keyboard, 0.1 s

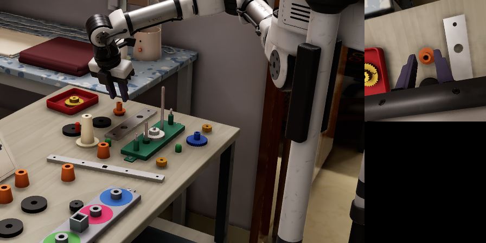R -149 656 1546, 17 92 34, 89 0 -46, 29. Base. Camera 716, 2 43 90, 100 -4 0

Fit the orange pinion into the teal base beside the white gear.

> f7
